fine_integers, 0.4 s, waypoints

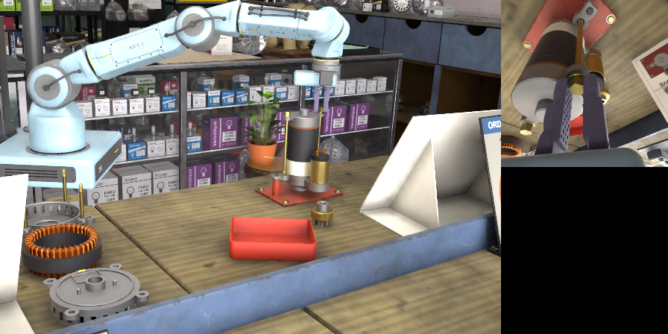R 760 -63 224, 0 -1 -100, 100 -3 0, 12. Base. Camera 615 -1600 527, -2 96 -29, 100 3 3
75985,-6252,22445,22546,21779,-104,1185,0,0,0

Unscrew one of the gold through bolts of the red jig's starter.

75747,-5673,22451,11388,29305,-86,0,-10,-4,1
